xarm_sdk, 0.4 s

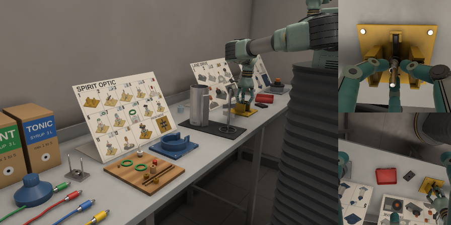R 393 -382 372, 0 0 -100, 0 100 0, 142, tips 0 -82 147, 71 41 147, -71 41 147. L 518 -16 56, 0 7 -100, 71 -70 -5, 21, tips 0 18 146, 16 -9 146, -17 -10 147. Base. Camera -372 1109 458, 78 -54 -32, -57 -82 -1
right.set_servo_cartesian([393.3, -382.1, 371.5, 179.9, 0.0, 180.0])
right.set_gripper_position(850)
right.move_thumb(0.0, -81.8, 146.7)
right.move_index(70.7, 40.8, 146.7)
right.move_middle(-70.7, 40.8, 146.7)
left.set_servo_cartesian([517.7, -15.6, 56.3, -177.3, -2.7, 45.2])
left.set_gripper_position(128)
left.move_thumb(0.0, 18.0, 145.6)
left.move_index(16.3, -9.2, 146.4)
left.move_middle(-16.7, -9.7, 146.6)
base.move(0.0, 0.0, 0.0)

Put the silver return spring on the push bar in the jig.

right.set_servo_cartesian([393.6, -382.5, 371.3, 179.9, 0.0, 180.0])
left.set_servo_cartesian([518.5, -16.1, 102.7, -179.5, -0.4, 45.0])
left.set_gripper_position(142)
left.move_thumb(0.0, 20.4, 146.5)
left.move_index(16.7, -9.8, 146.5)
left.move_middle(-17.0, -10.2, 146.5)
